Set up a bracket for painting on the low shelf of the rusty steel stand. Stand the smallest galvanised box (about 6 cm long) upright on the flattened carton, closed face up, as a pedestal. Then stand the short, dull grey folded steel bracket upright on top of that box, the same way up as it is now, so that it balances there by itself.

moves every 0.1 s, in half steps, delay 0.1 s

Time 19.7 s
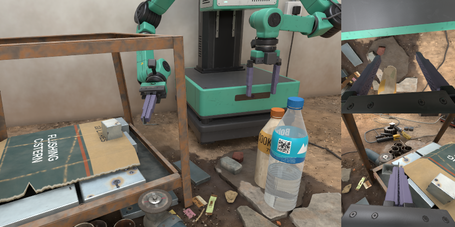C520 R478566410483541411403509523001e477496517 L575563449500600500598500520080e642506480

R454468527495538492500
R462478529498538494500
R470488532500536494500
R480498531504534494500
R488506531509530493500
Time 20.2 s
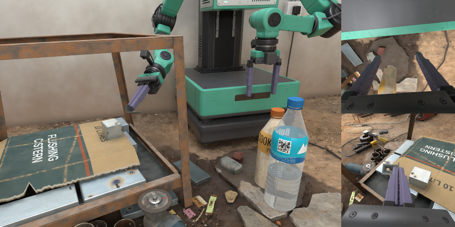C520 R467560418456544421419518556001e497501529 L575563449500600500598500520080e642506480

R494514532513528491500
R496518530517524491500
R496518528523522490500
R494516528527520488500
R492514527531520488500
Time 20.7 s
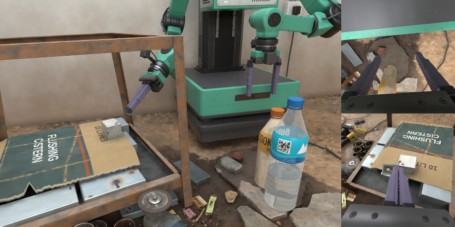C520 R466565426446561442435513575001e502503529 L575563449500600500598500520080e642506480

R488508527531520488500
R480500521527518492500
R477494514520516496500
R485494509512510499500
hold
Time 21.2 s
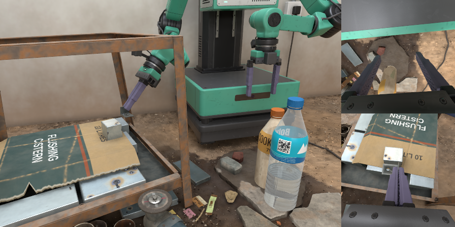C520 R462566431444574464446500584001e499506524 L575563449500600500598500520080e642506480

R498498500
hold
R496498498
R479498486
R460500475
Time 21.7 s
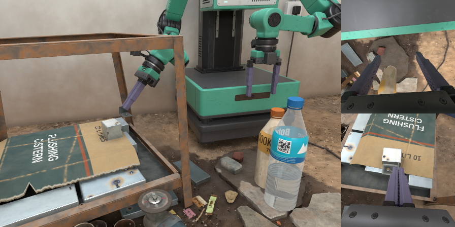C520 R461566431443574464447500585001e498506523 L575563449500600500598500520080e642506480

R452502468e480512468
R456504473500500498500
R473508484502500496500
R490512493502500496500
hold
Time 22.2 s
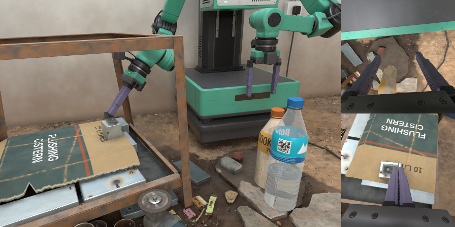C520 R451568424445576465447500585001e493509516 L575563449500600500598500520080e642506480

R500500500
hold
hold
R500498500500500500523
hold
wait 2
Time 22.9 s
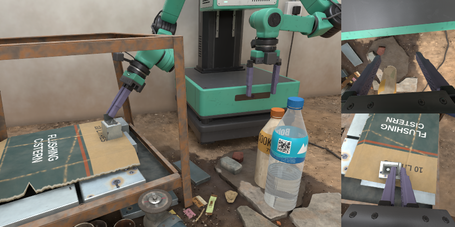C520 R451568424445576466447500585022e493509516 L575563449500600500598500520080e642506480

hold
hold
R513496509
R536492523
R562492529
R582496524
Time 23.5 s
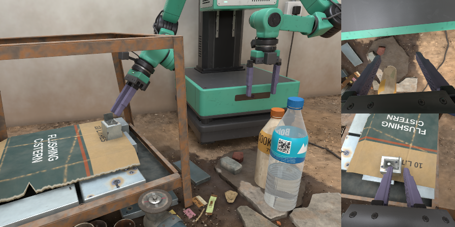C520 R456567427445576465447500585024e495508518 L575563449500600500598500520080e642506480

R583498516500500500540
R563500511500500500540
R540500505500500500540
R518500501500500498536
hold
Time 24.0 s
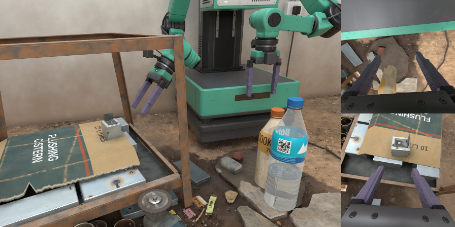C520 R472567431445576466447500585077e502508522 L575563449500600500598500520080e642506480

hold
hold
hold
hold
hold
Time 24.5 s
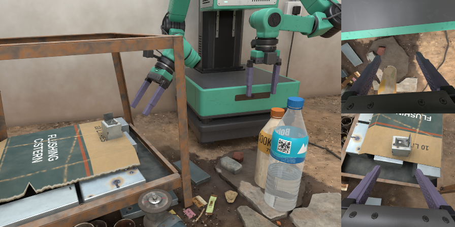C520 R472567430446577466447500585080e502508522 L575563449500600500598500520080e642506480

hold
hold
hold
hold
hold
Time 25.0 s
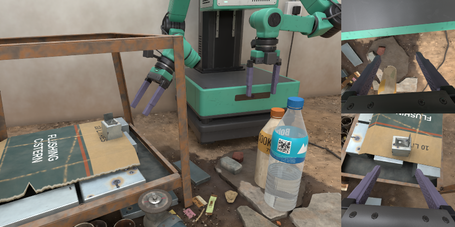C520 R472567430446577466447500585080e502508522 L575563449500600500598500520080e642506480

done
